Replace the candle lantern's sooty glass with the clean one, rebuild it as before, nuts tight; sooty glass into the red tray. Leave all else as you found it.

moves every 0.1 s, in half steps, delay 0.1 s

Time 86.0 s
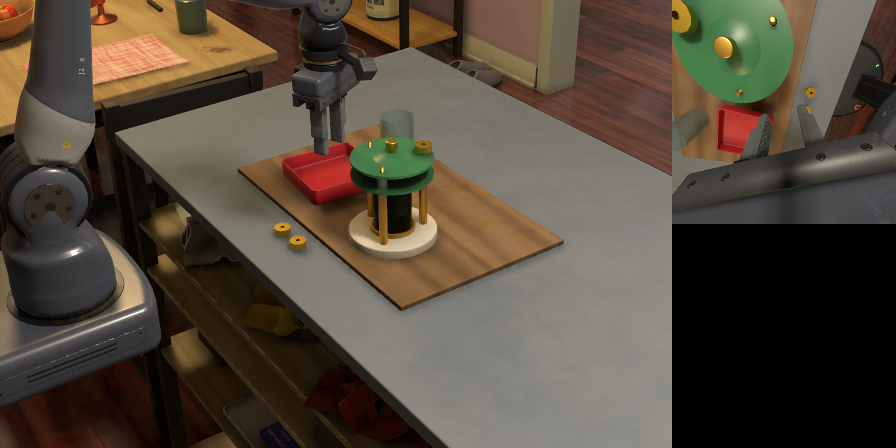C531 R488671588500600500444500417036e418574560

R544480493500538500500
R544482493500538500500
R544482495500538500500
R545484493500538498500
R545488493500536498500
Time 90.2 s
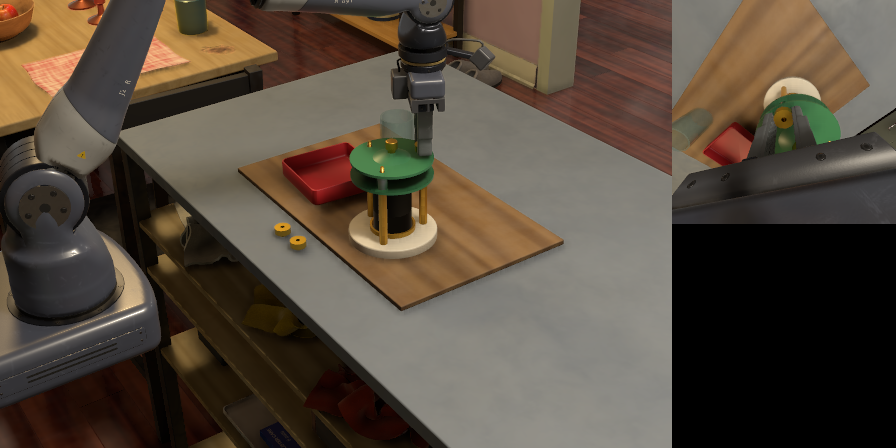C531 R521672584500600500513500401023e444588563

R500498500500394500500
R500498500500394500500
R500498500500396500500
R500498500500396500500
R498498500500394500500
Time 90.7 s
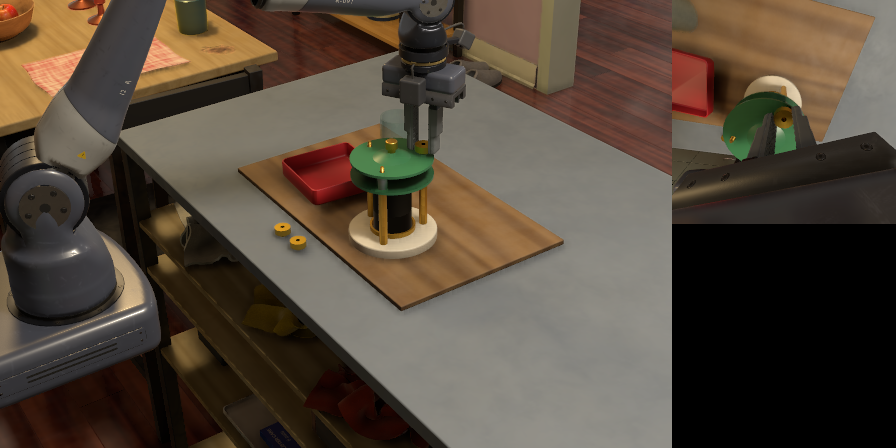C531 R522672584500600500585500448023e444588563

R498498500500396500500
R498498500500394500500
R498498500500394500500
R498498500500396502500
R498498500500396502500
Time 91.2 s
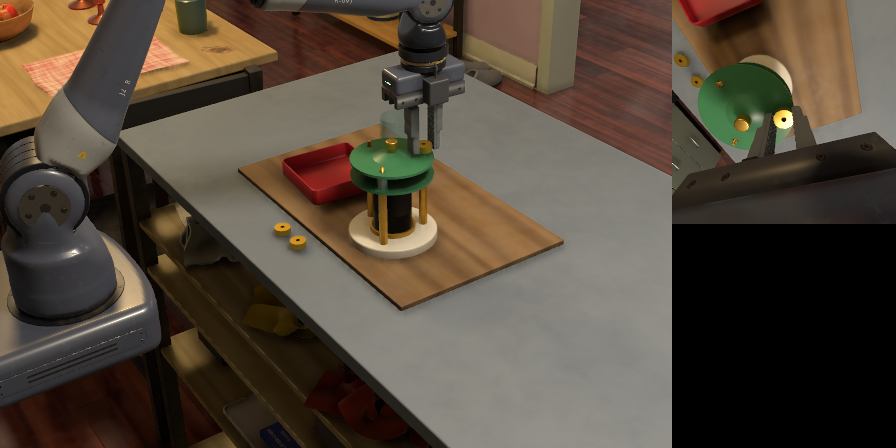C531 R522672584500600500586500551023e443587563

R498498500500396500500
R498498500500396500500
R498498498500402500500
R498498498500438500500
R498498498500478500500
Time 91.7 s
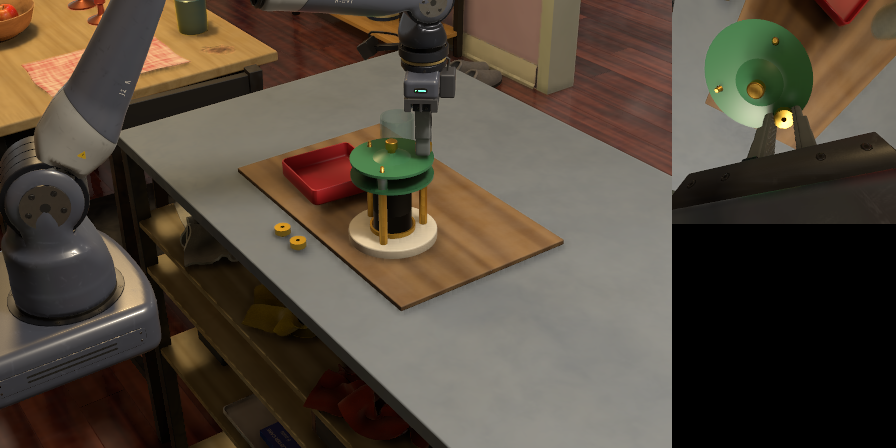C531 R522672584500600501508499600023e444587563

hold
hold
R498498500500500500510
R498498500500500500509
hold
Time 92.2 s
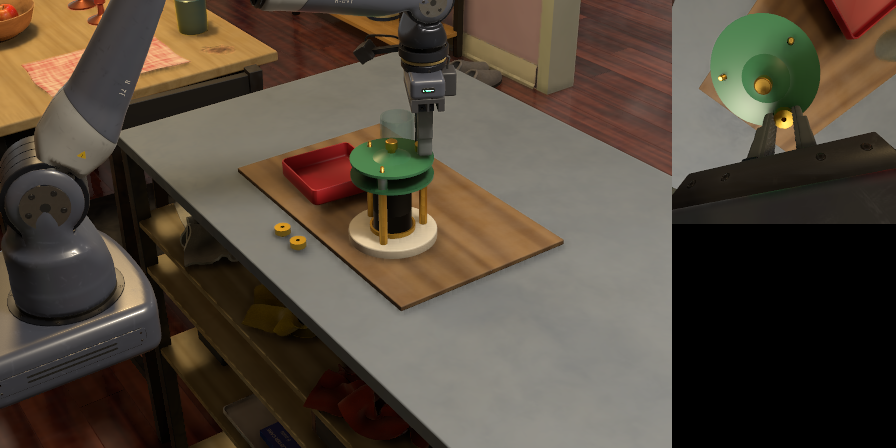C531 R522672584500600501498499600026e443587563

hold
R500498498500508500500
R500498498500546500500
R498500498500588500500
R498500498500608500500
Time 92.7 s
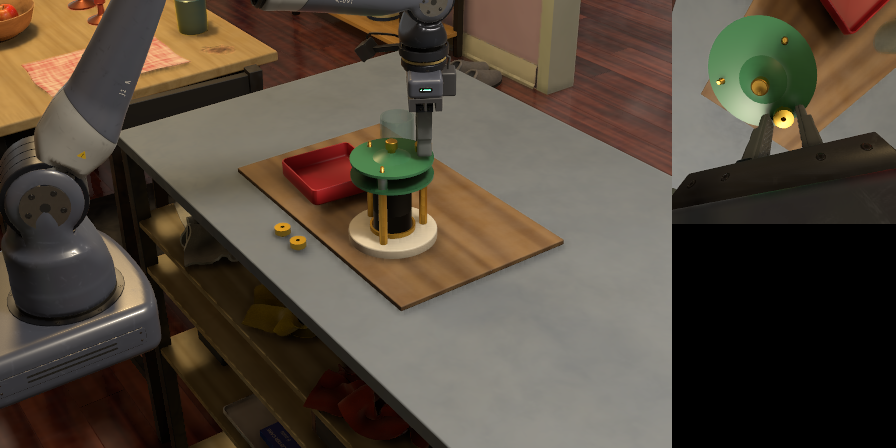C531 R522672585500600500505500600032e444588563

R498498498500612500500
R498498498500612498500
R500498498500612498500
R498498500500610500500
R498500498500612500500
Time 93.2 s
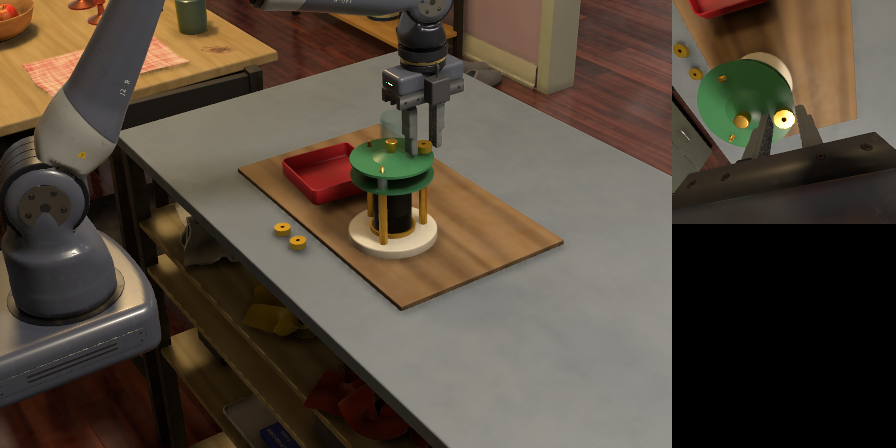C531 R522672584501600500591499541032e443587563

R498498498500612500500
R500498498500612500500
R500498500500612500500
R498500500500612498500
R498498498500612498500
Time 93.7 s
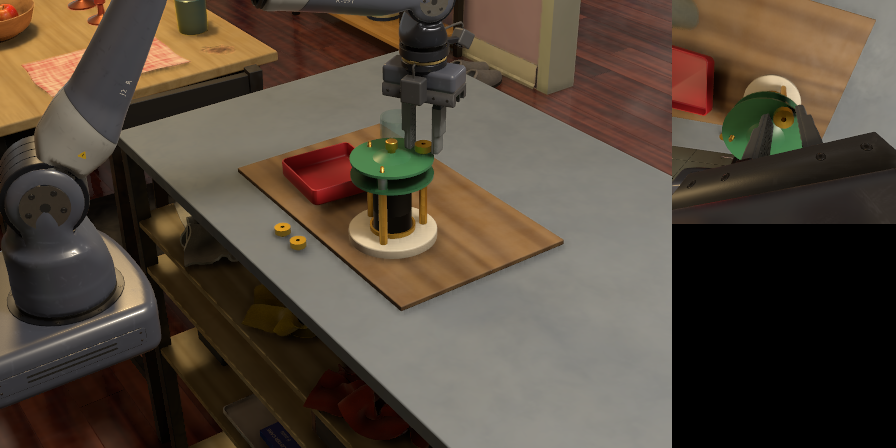C531 R522672584500600500581500441032e444588563

R498498498500612498500
R500498498502612500500
R498498498502612500500
R498498498500612500500
R498500500500610498500
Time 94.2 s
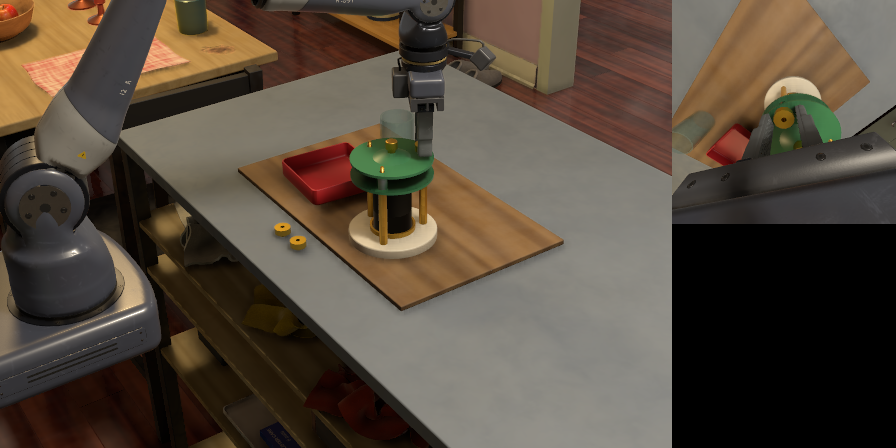C531 R522672584500600500489500401032e444588563

R500500500500612498500
R498498498500612500500
R498498498500612500500
R500498498500612498500
R500498500500612498500
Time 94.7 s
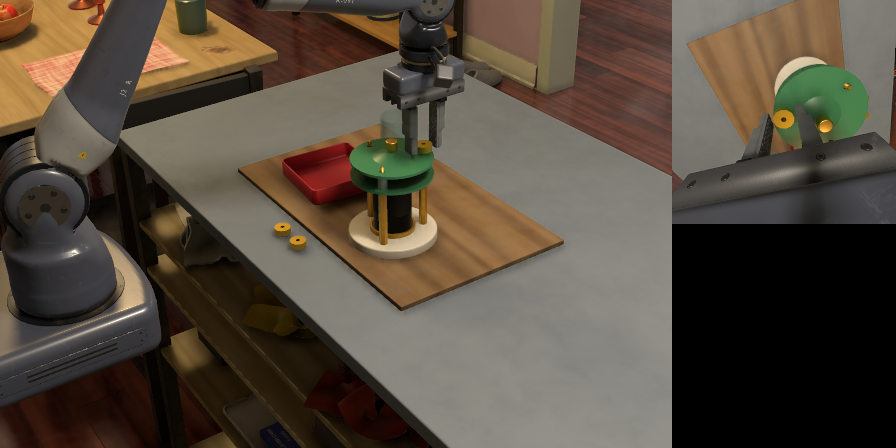C531 R521672584499600500413499450032e444588563

R498498500502612498500
R498500498502610498500
R498498498500604500500
R498498498500566500500
R498500500500524500500
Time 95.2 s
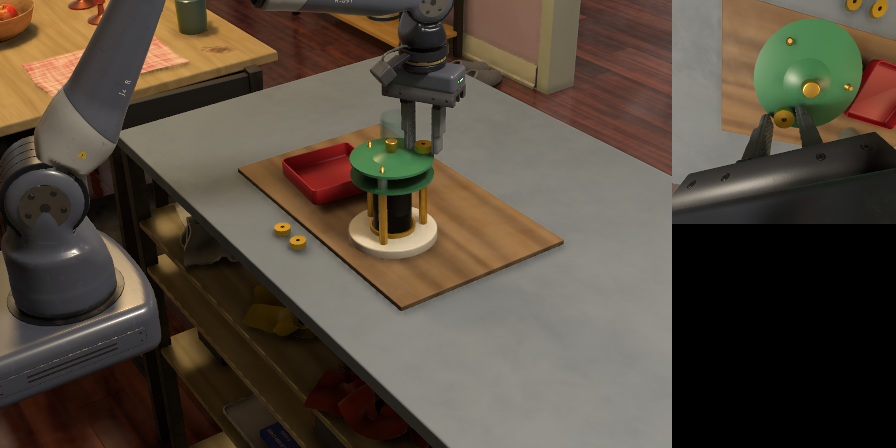C531 R522672584500600500418500557032e444588563

hold
hold
R500498498500500500468
hold
hold
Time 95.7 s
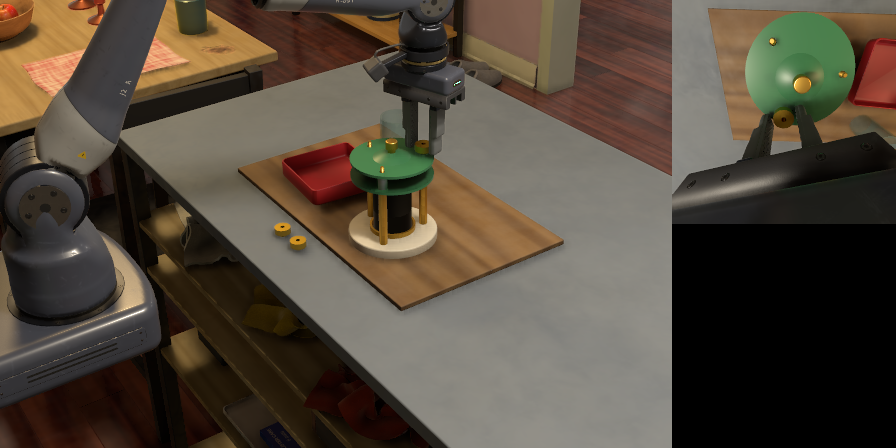C531 R522672584500600500425500566027e444588563

hold
R498498498500492500500
R498498498500456500500
R498498498500418500500
R498498498500400500500
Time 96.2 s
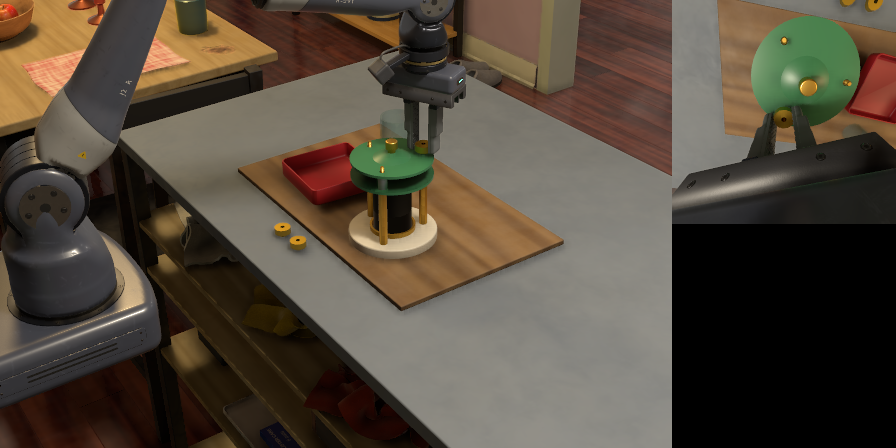C531 R522672584500600500412500548023e444588563

R498498498500396500500
R498498498500394500500
R498498498500396502500
R498498498500396502500
R498498498500396502500
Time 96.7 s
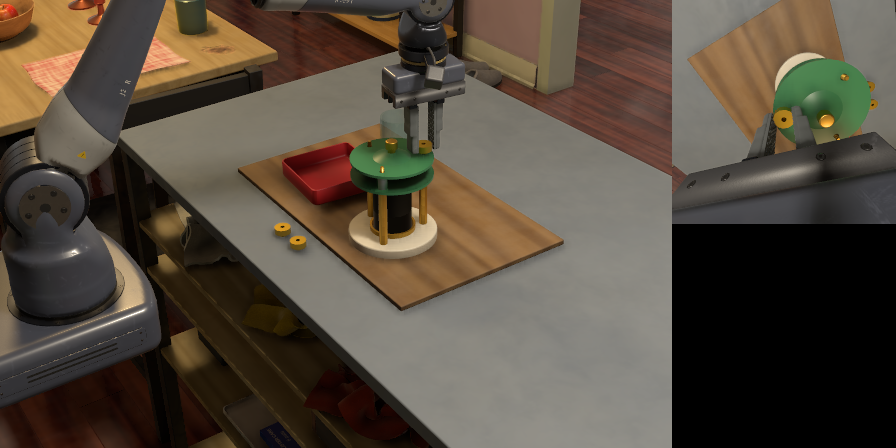C531 R522672584500600500411500454023e444588563

R498498498500396500500
R500498498500396500500
R500498498498396502500
R500498498498396500500
R500498498500396500500
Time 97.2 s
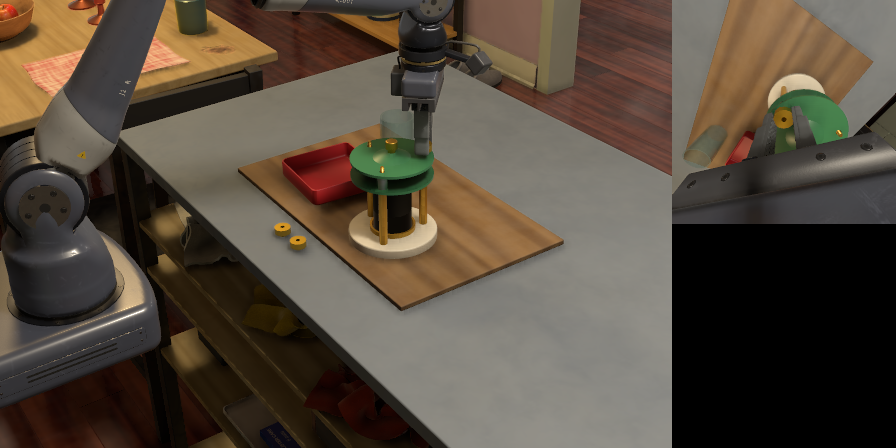C531 R521672584500600500478500402023e444588563

R500498498500396500500
R500498498500396500500
R500498500500394500500
R500498500500396500500
R498498500498396500500
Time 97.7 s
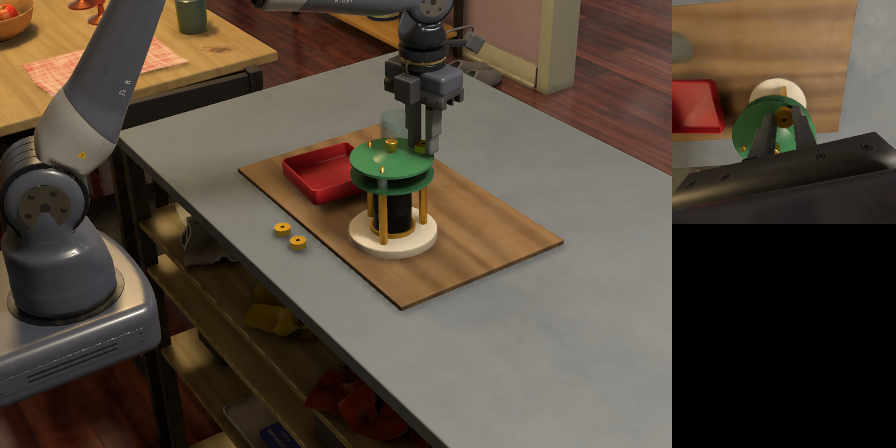C531 R522672584500600500575500434023e444588563

R498498500498396500500
R498498500500396500500
R498498500500396500500
R498498500500396502500
R498498500500396502500
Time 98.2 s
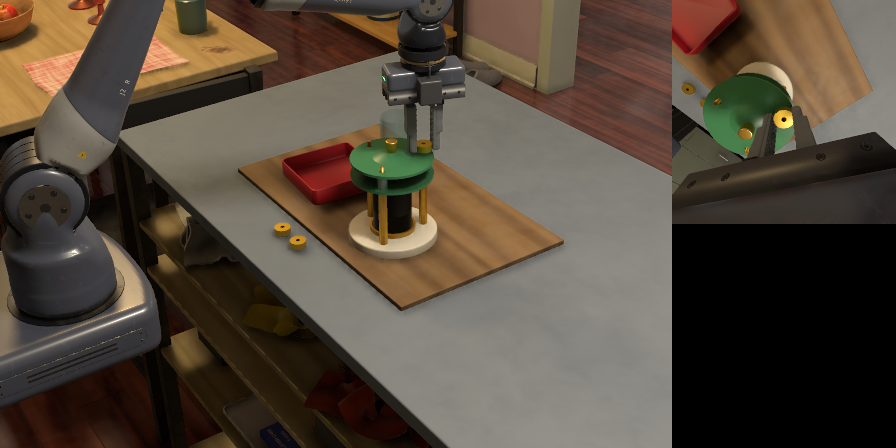C531 R522672584501600500597499525023e443587563

R498498500500396500500
R498498500500396500500
R498498500500396500500
R498498498498394500500
R498498498498404500500
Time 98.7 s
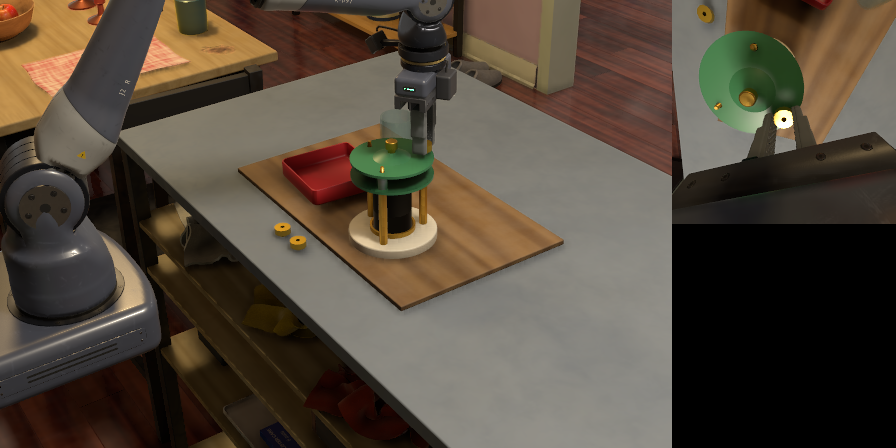C531 R522672584500600500543499590023e443587563

R498498498500440502500
hold
R498498500500496500500
hold
hold
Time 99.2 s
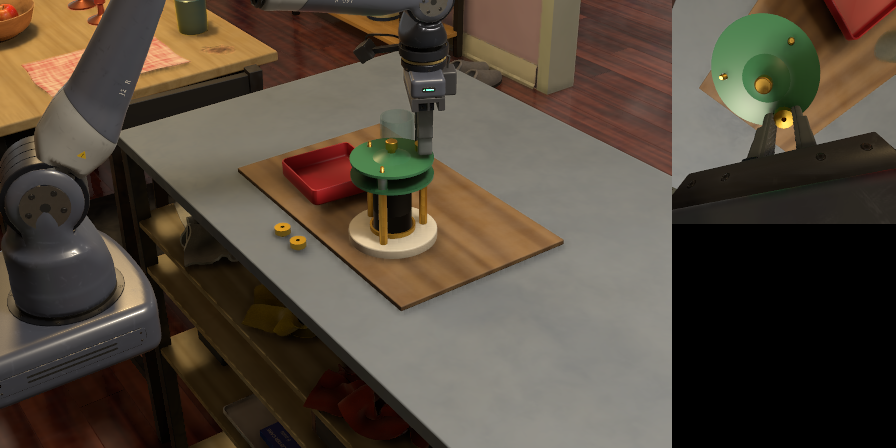C531 R522672584500600501497499600023e443587563

R498498498500500500510
R498498498500500500509
hold
hold
R500498500500508500500
R500498500500548500500
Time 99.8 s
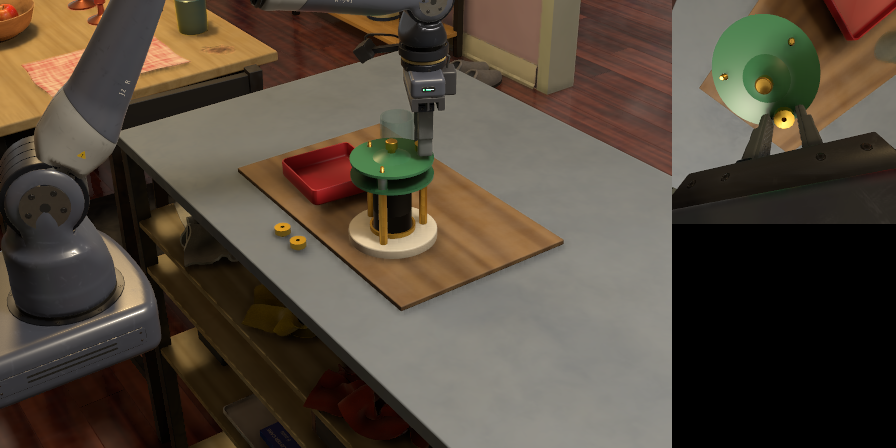C531 R522672584500600500497500600032e443587563

R498498498500588500500
R498498498500608498500
R498498498500612498500
R498500498500612500500
R498500498500612500500
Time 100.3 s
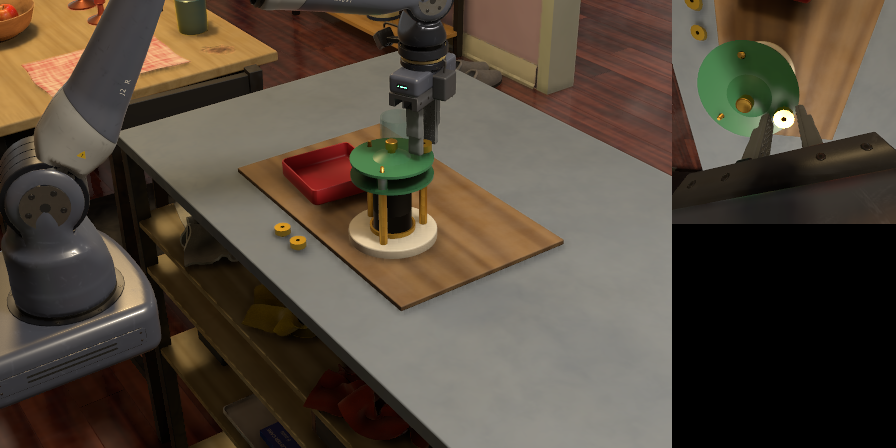C531 R522671584501600500567500575032e443587563

R500498498500612500500
R500498500500612500500
R498500498500610500500
R498498498500612498500
R498498498500614498500
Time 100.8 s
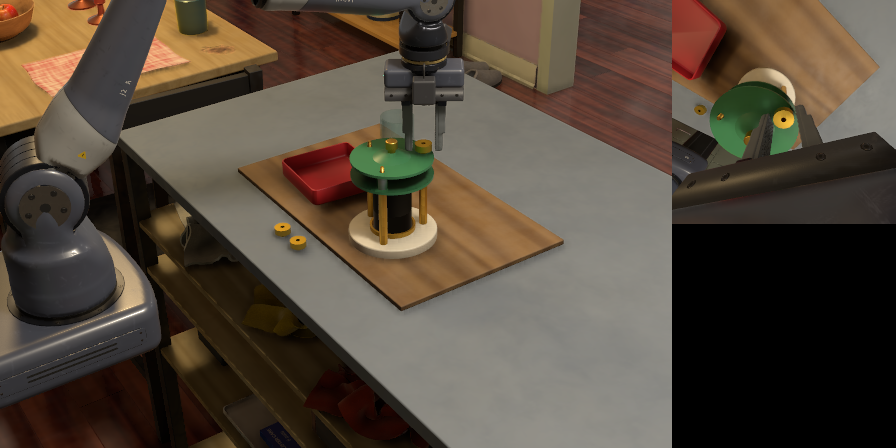C531 R522672584500600500598500480032e444588563

R498498500500612500500
R500500500500610500500
R500498498500612498500
R498498498500612498500
R498498498502614500500
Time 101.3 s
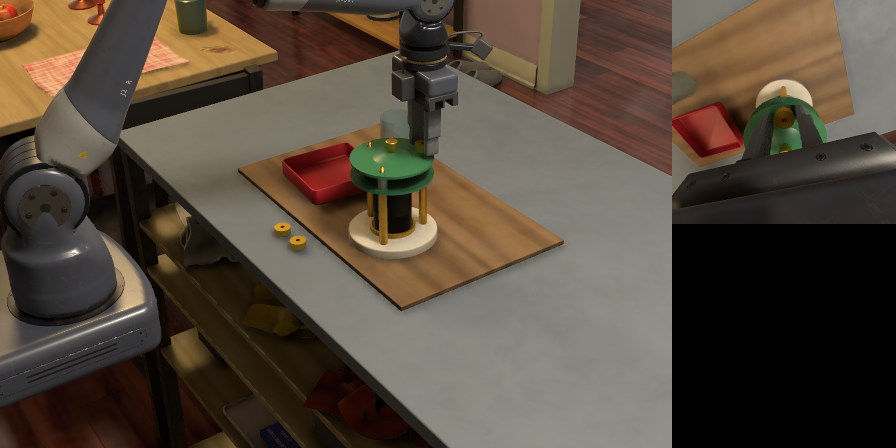C531 R522672584500600499532499405032e444588564

R498500498502612500500
R498498498500610498500
R498498500500612498500
R498498500500612500500
R500500498500612500500
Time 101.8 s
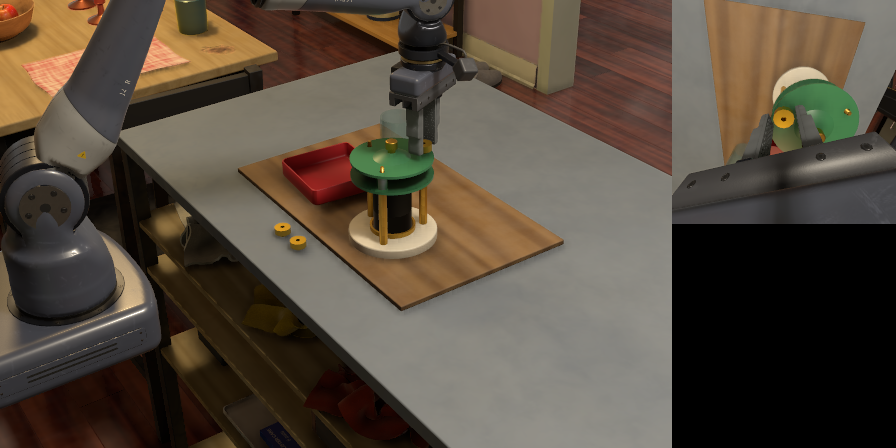C531 R521672584500600500434500425032e443587563

R500498498500612498500
R498498498500612498500
R498498500502612498500
R498500500502612500500
R498498498500604500500
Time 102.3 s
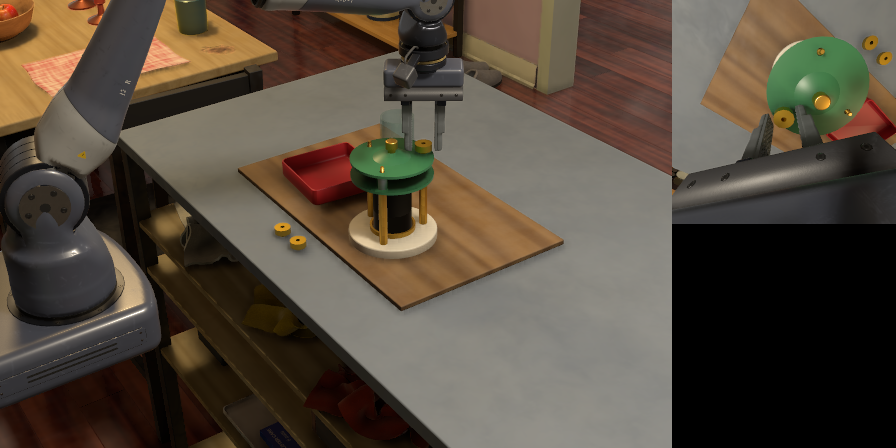C531 R521672584500600500401500510032e444587563

R500498498500566500500
hold
hold
hold
R498500498500500500468
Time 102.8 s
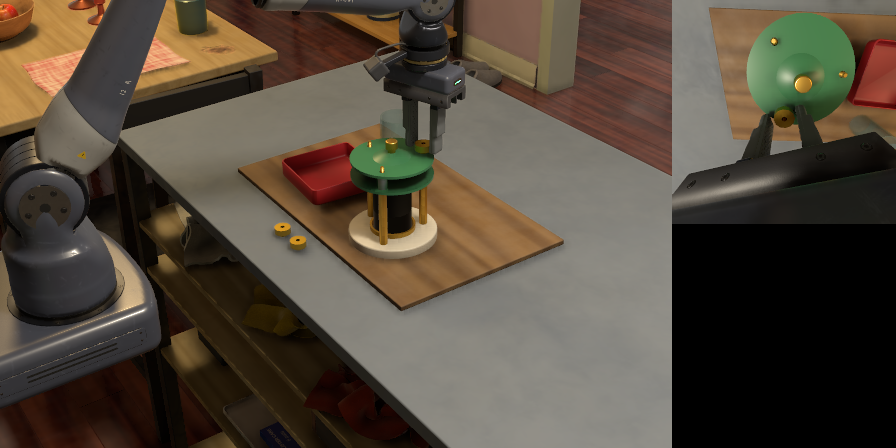C531 R522672584500600500424499565032e444588563

hold
hold
hold
R498498500500474500500
R498498500500430500500
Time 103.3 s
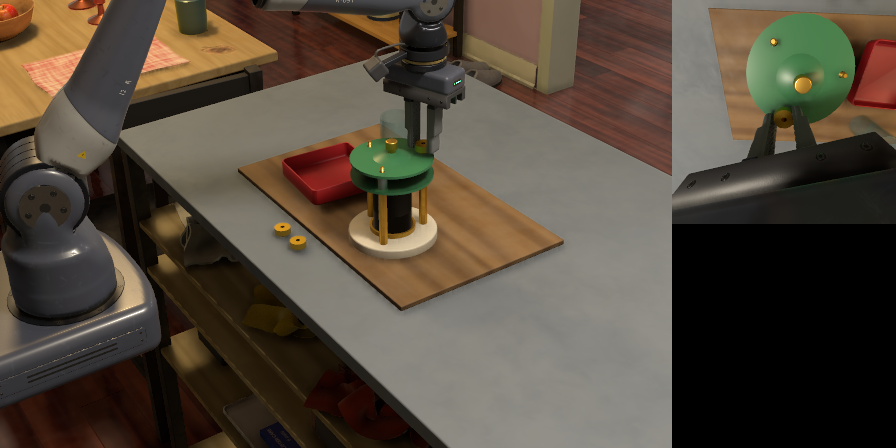C531 R522672584500600500423499564023e444588563

R498498500500400500500
R498498500500390500500
R498498498500390500500
R498498498500388500500
R498498498500386500500
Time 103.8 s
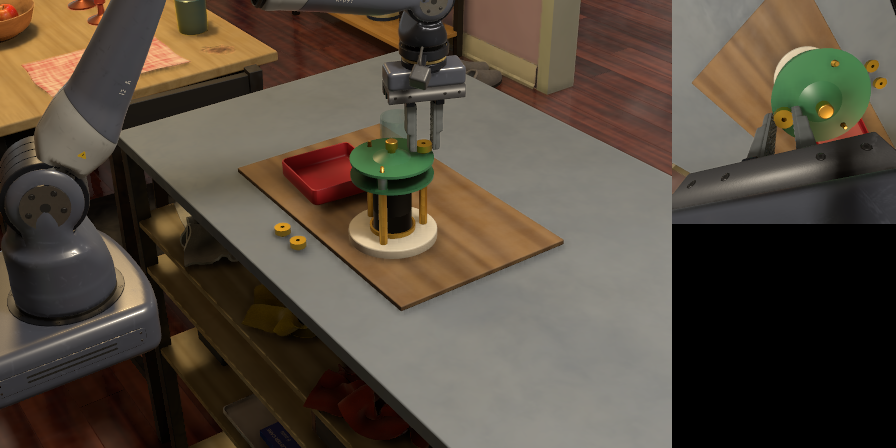C531 R522672584500600500403500475023e444588563

R498498498500388500500
R498498500500388500500
R498498500500388502500
R498498498498388502500
R498498498498386500500
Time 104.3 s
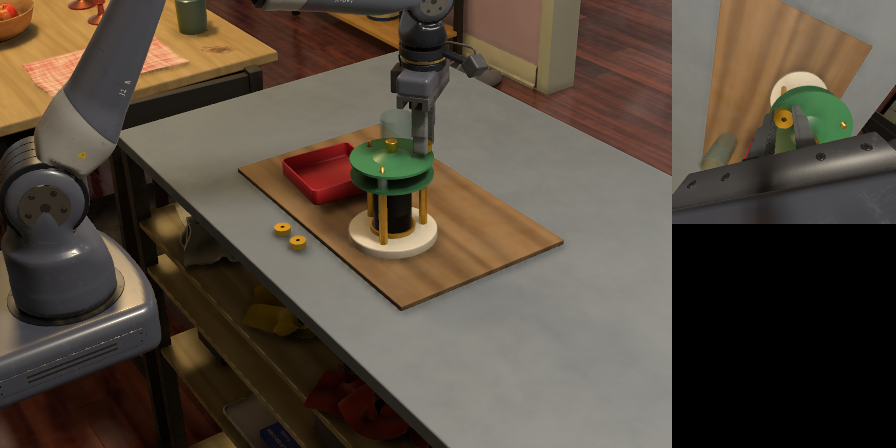C531 R522672584500600500463500407023e444587563

R498498498500388500500
R498498498500390500500
R498498498498388500500
R498500498498388500500
R498500498498388500500
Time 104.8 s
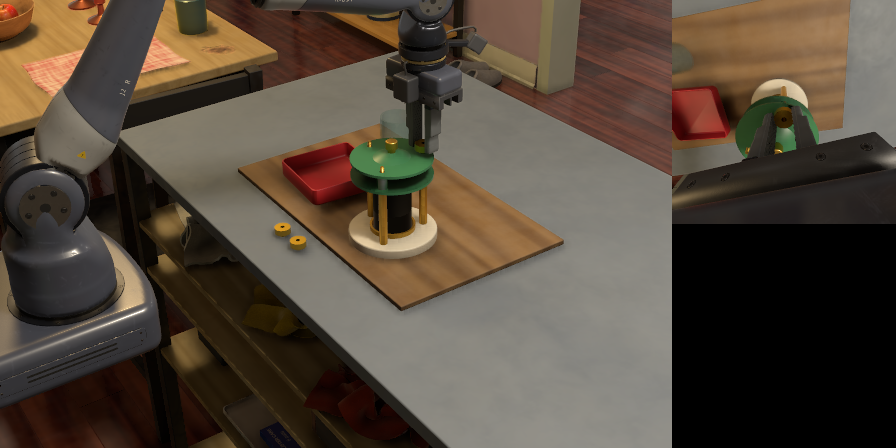C531 R522672584500600500570500429023e443587563

R498500498498388500500
R498500498498388500500
R498500498498388502500
R498500498500388502500
R498500498500388500500
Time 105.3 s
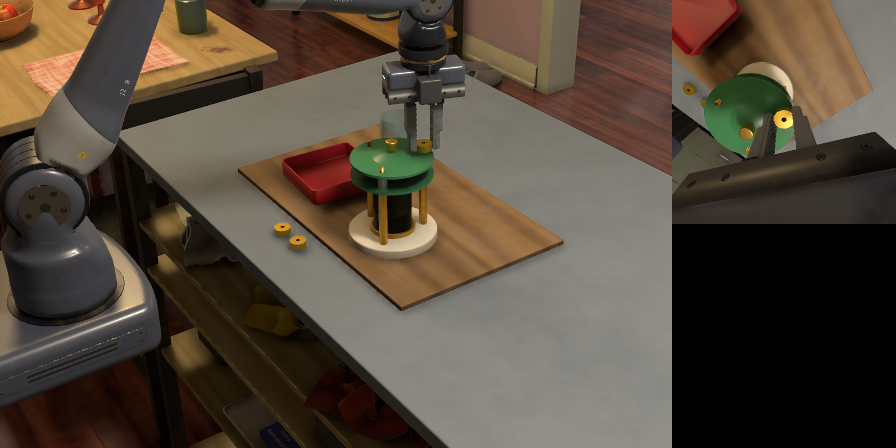C531 R522671584500600500599500515023e443587563

R498500498500388500500
R500500498500388500500
R500500498500388500500
R500500498498390500500
R498500498498414500500
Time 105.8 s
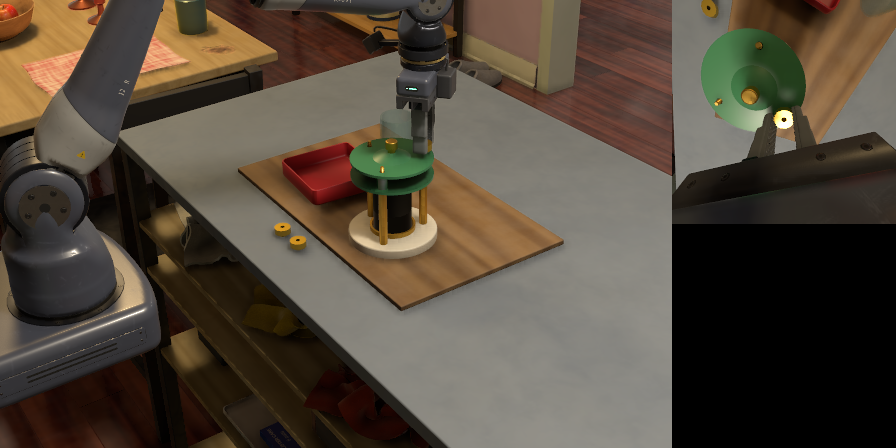C531 R522671584500600500537499593023e443587563

R498500500500458500500
hold
hold
R500500498500500500510
R500500498500500500509
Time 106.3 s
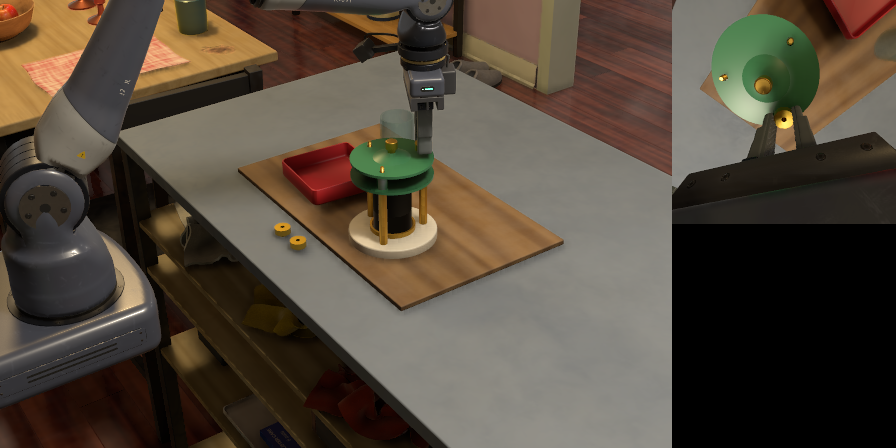C531 R522671584500600500498500600023e443587563

hold
R498498500500500500500
R498498500500508500500
R498498498500546500500
R498498498500588500500
R500498498500608500500
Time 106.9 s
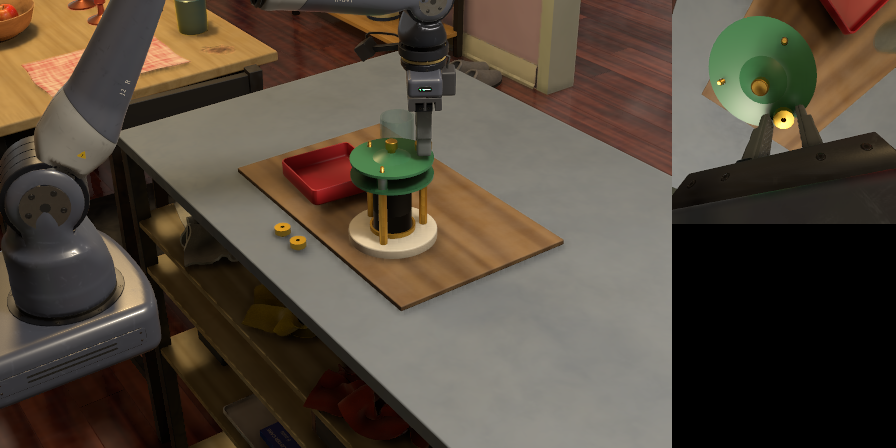C531 R522672584500600500513500599032e443587563

R500498500500610500500
R498498498500610498500
R498498498500612498500
R498498498500612500500
R500500500500612500500
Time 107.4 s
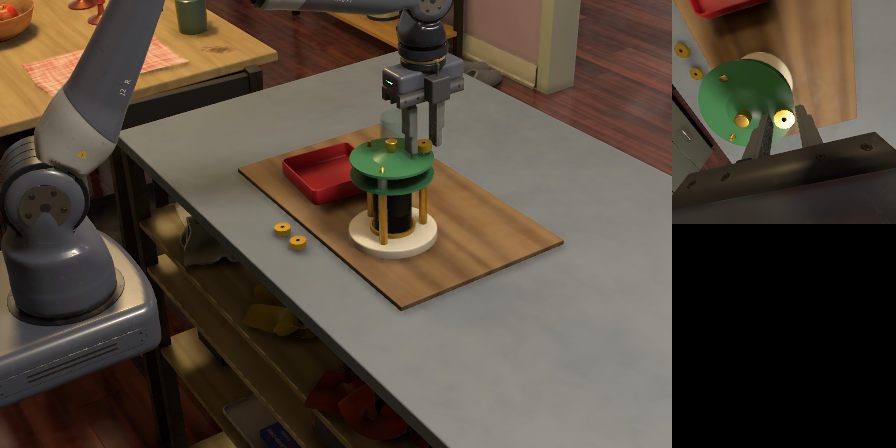C531 R522671584500600500591500540032e443587563

R500500500500612498500
R498498498500612498500
R498498498502612500500
R498498498502612500500
R498500498500612500500
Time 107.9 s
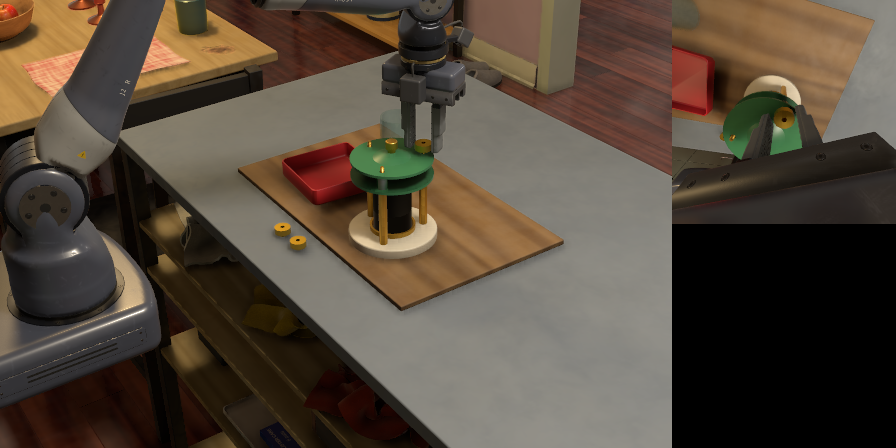C531 R522672584500600500581500441032e444587563

R498498498500612500500
R500498500500612500500
R500498498500610498500
R498500498500612498500
R498498498500614500500
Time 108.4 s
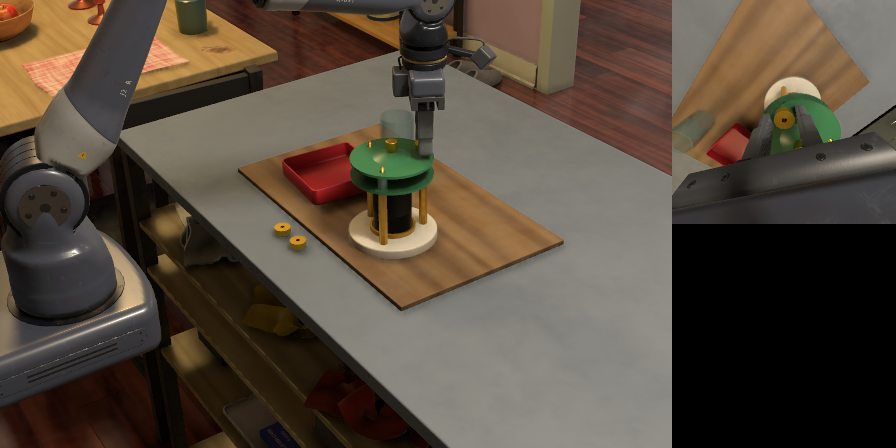C531 R522672584500600500500500400032e444588563

R498498500500614500500
R498500500500610498500
R498498498500610498500
R498498498502612498500
R500498498502614498500
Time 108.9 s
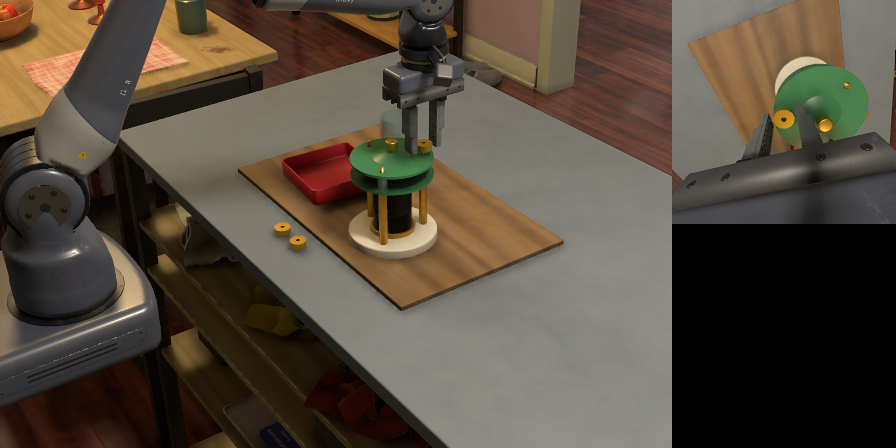C531 R521672584500600500409500459032e444588563

R498498498500612500500
R498500500500612500500
R500500500500604500500
R500498498500566500500
R498498498
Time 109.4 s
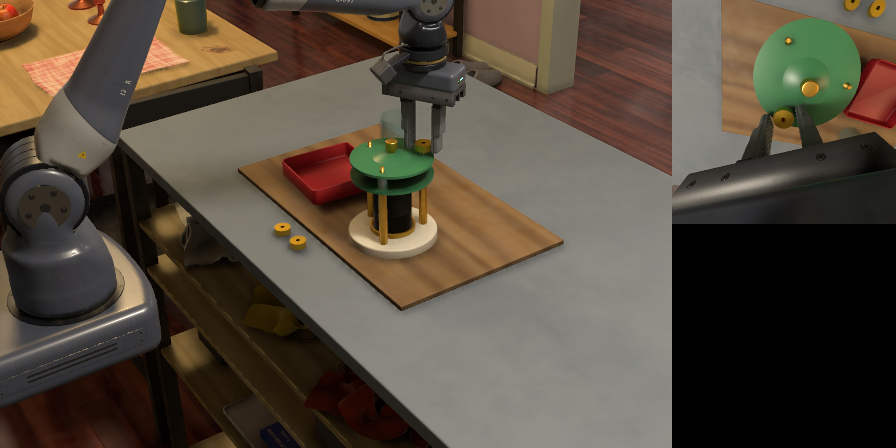C531 R522672585500600500418500558032e444588563

R498498498500504498500
hold
hold
R498500500500498500468
hold
